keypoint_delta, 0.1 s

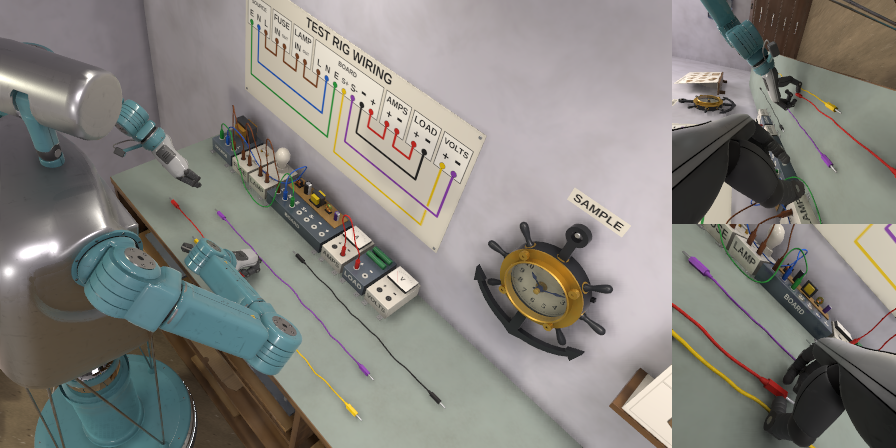R -93 1139 830, 5 100 4, 74 -7 67, 10, tips 17 29 106, 18 65 107, 6 43 74. L -253 1000 1038, 42 83 37, -66 0 75, 16, tips 15 -25 125, 15 -69 126, 7 -43 74. Base. Camera 1136, 10 73 67, 99 -13 0

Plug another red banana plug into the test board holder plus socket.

R501502501503500502497501496t500500500i500500500m500500500 L500500500503500497497500504t500500500i500500500m500500500 B500500500
